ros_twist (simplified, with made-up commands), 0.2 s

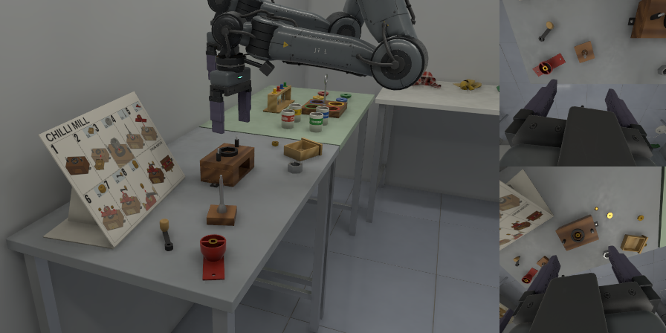R 462 37 313, 0 0 -100, 0 -100 0, 94. L 240 310 268, 0 0 -100, 0 -100 0, 94. Base. Camera -356 1144 581, 51 -77 -38, -84 -55 0

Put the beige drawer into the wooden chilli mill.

right_twist: {linear: {x: 0.000, y: 0.000, z: 0.000}, angular: {x: 0.00, y: 0.00, z: 0.00}}
right_gripper: {position: 0.094}
left_twist: {linear: {x: 0.000, y: 0.000, z: 0.000}, angular: {x: 0.00, y: 0.00, z: 0.00}}
left_gripper: {position: 0.094}
cmd_vel: {linear: {x: 0.046, y: -0.028}, angular: {z: 0.33}}
